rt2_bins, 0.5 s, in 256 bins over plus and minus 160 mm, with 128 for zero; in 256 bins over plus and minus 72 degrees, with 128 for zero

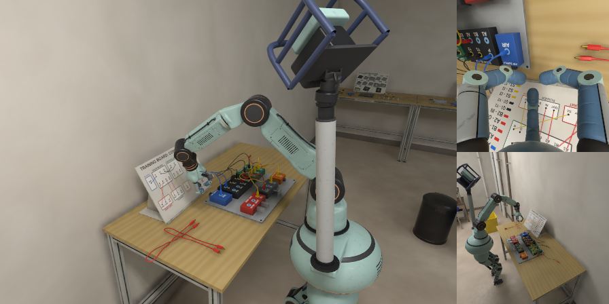R 514 52 986, -3 -44 -90, 56 74 -38, 22, tips 0 -19 132, 16 9 133, -16 9 133. Base. Camera -208 976 1661, 49 -78 -39, -85 -53 0

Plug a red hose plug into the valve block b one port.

0 132 205 72 121 148 159 216 128 128 128 128 128 128 128 128 128 128 128 128
